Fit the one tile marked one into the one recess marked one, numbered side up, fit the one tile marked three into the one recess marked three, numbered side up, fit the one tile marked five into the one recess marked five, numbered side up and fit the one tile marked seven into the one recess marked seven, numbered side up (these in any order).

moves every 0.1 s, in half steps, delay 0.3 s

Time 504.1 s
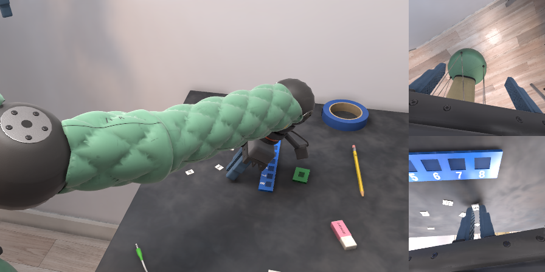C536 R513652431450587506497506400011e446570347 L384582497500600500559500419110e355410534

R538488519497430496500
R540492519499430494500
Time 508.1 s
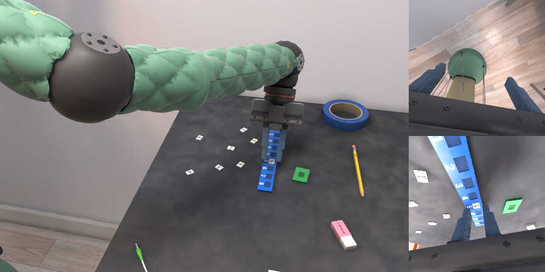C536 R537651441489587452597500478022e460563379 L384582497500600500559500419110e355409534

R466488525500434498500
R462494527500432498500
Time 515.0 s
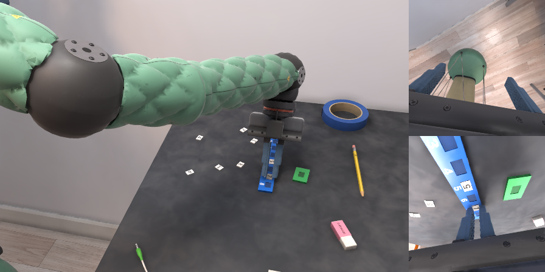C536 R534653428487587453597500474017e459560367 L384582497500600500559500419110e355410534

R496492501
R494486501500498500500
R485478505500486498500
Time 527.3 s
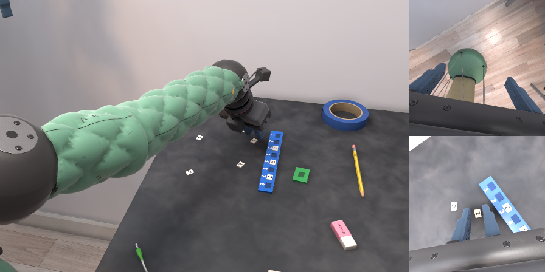C536 R530650464534586537579495439022e443570342 L384582497500600500559500419110e356410534

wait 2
R498504500
R498512500
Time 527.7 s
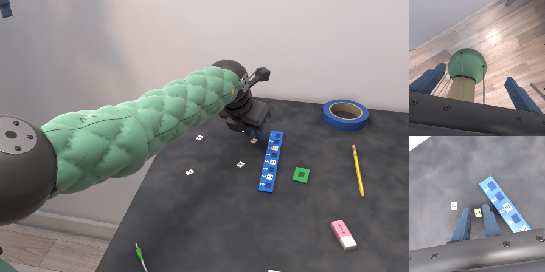C536 R530650464534586537579495439022e443570342 L384582497500600500559500419110e355410534

R496514501
R496510501
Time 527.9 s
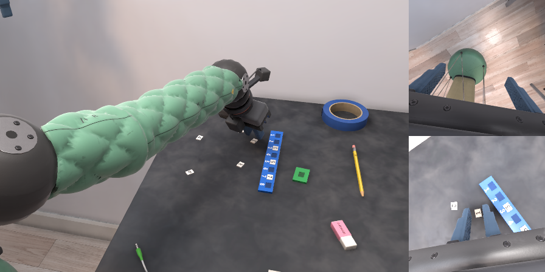C536 R530650464534586537579495439022e443570342 L384582497500600500559500419110e355410534

R498504500
R498500500
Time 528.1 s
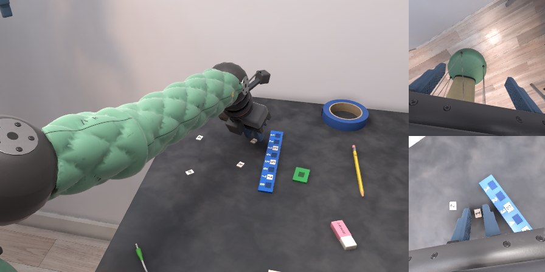C536 R530652464534586537579495439022e443571342 L384582497500600500559500419110e355410534

hold
hold
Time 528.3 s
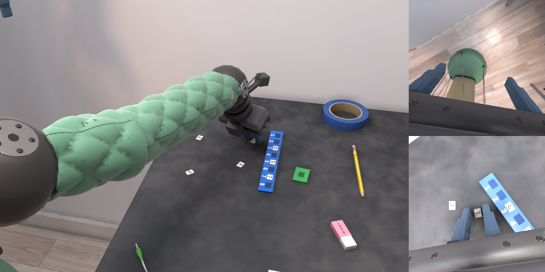C536 R530654464534586537579495439022e443571342 L384582497500600500559500419110e355410534

R496498501500500500478
hold
hold
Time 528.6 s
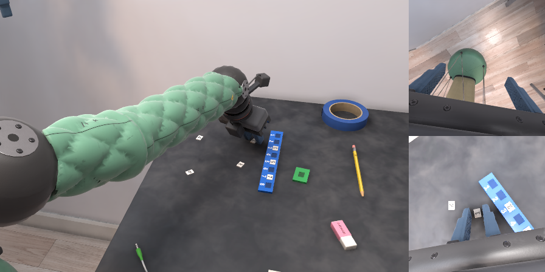C536 R530654464534586537579495439022e443572342 L384582497500600500559500419110e356410534

hold
R500498500
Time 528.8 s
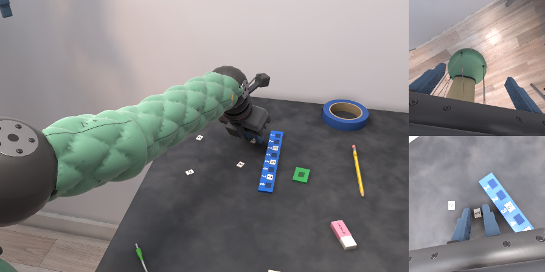C536 R530654464534586537579495439013e443572342 L384582497500600500559500419110e356410534

hold
hold
R498492500
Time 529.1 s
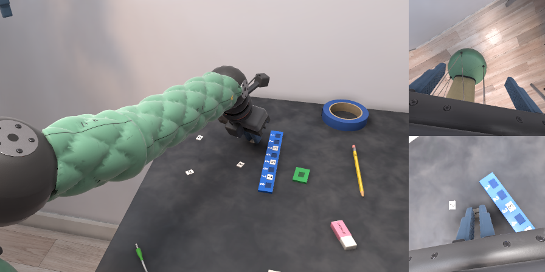C536 R530654464534586537579495439011e443572343 L384582497500600500559500419110e356410534

R500486500498498498500
R513474504498488502500
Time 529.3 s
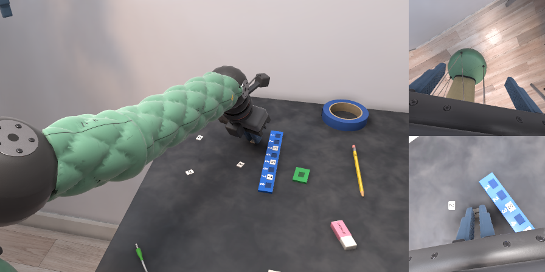C536 R530654464534586537579495439011e443572343 L384582497500600500559500419110e356410534

R528466507499474504500
R543472510497464507500
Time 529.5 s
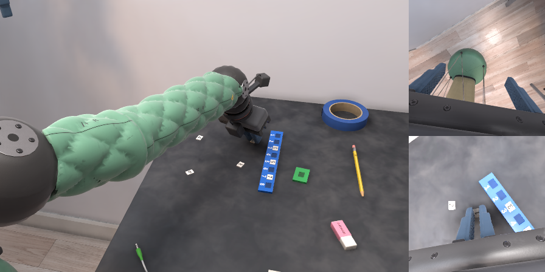C536 R530653464534586537579495439011e443572343 L384582497500600500559500419110e356410534

R549488511498458509500
R545502512497460507500
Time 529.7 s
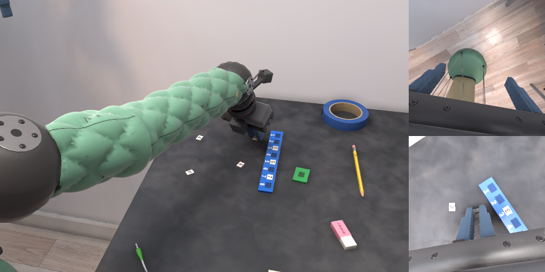C536 R532651465531587538583495444011e444570343 L384582497500600500559500419110e355410534

R536508510497468505500
R517506505498482502500
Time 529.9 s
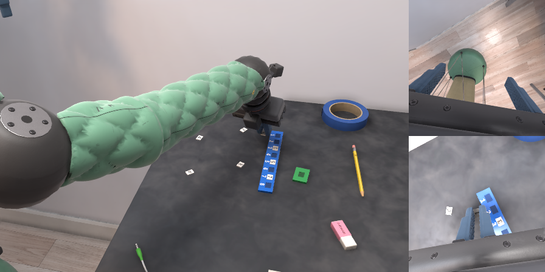C536 R537649466523588541590497457011e447568346 L384582497500600500559500419110e355410534

hold
R498494498
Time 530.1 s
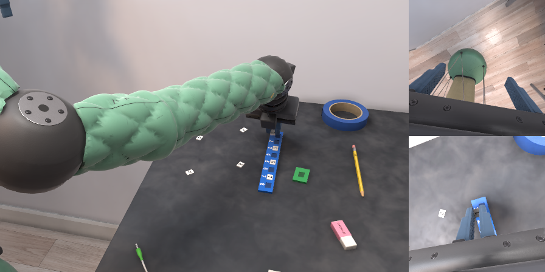C536 R542650467514589543595500470011e449569352 L384582497500600500559500419110e355410534

hold
hold
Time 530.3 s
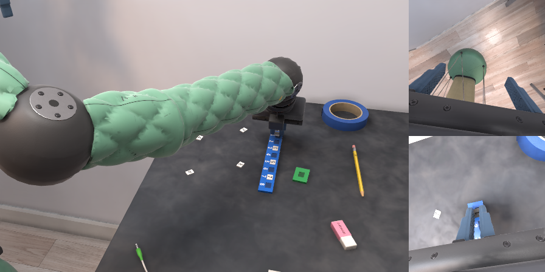C536 R544651467511589544597500475011e450570356 L384582497499600500559500419110e355410534

hold
hold
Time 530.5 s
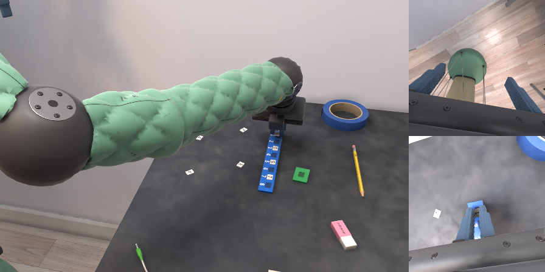C536 R544651467511589544597500475011e450569356 L384582497500600500559500419110e355410534

R500496502
hold
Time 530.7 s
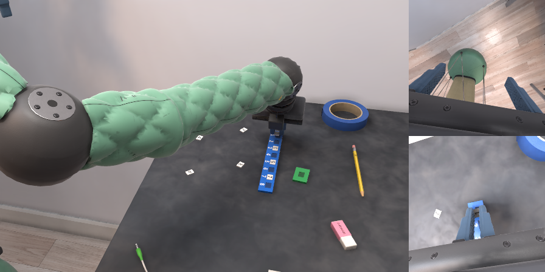C536 R544651467511589544597500475011e451570356 L384582497500600500559500419110e355410534

hold
hold
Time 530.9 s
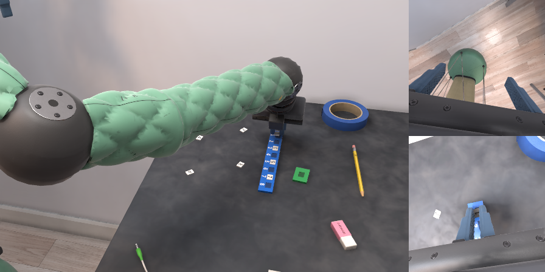C536 R544651468511589544597500475011e451570356 L384582497500600500559500419110e355410534

R498500498
R498504498
